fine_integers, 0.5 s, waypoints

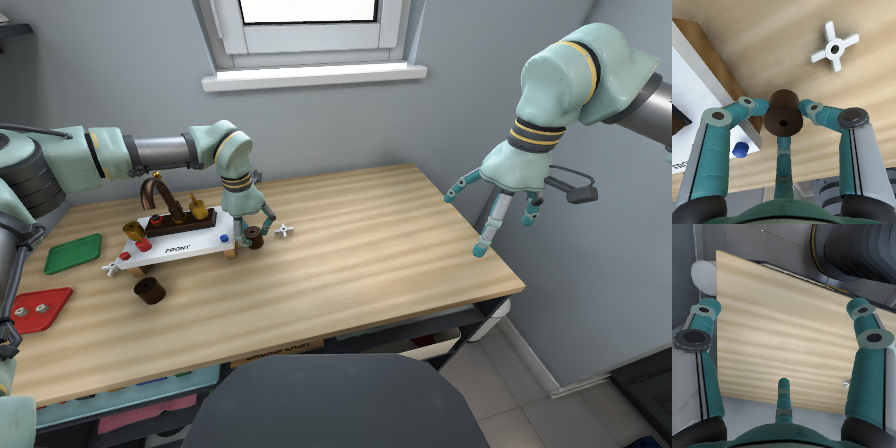R 439 -282 202, 0 0 -100, 0 100 0, 142, tips 0 -82 147, 71 41 147, -71 41 147. L 551 209 58, -1 3 -100, 35 -94 -3, 38, tips 0 27 146, 24 -14 146, -24 -14 146. Base. Camera 110 -2 510, 72 -1 -69, -1 -100 0
43946,-28244,20169,0,-31388,-23,14210,0,-8184,14667,7070,4081,14674,-7071,4080,14674,55141,20860,5750,-30587,-5535,25,3835,0,2670,14600,2398,-1354,14564,-2364,-1363,14606,0,0,0

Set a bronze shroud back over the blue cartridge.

43902,-28230,20198,-1,-31390,-6,14210,0,-8180,14669,7068,4080,14675,-7068,4079,14675,57254,28342,16977,-30554,-5682,24,2317,0,1480,14202,918,-548,13974,-864,-463,13906,-1,0,-1
